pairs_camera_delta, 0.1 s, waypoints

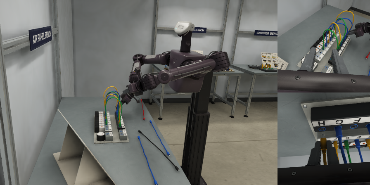R -167 113 1817, -71 70 9, 18 30 -94, 12. L -64 -6 1342, -59 22 78, 76 -16 62, 33. Base. Camera 742, 5 -95 -30

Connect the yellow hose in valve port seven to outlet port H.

R: position x=+1 y=-1 z=+0 rotation rx=+0.1 ry=-0.1 rz=-0.2 grip=-11 | L: position x=+0 y=+0 z=+0 rotation rx=-0.2 ry=+0.0 rz=-0.1 | base forward=+0 left=+0 turn_left=+0.0
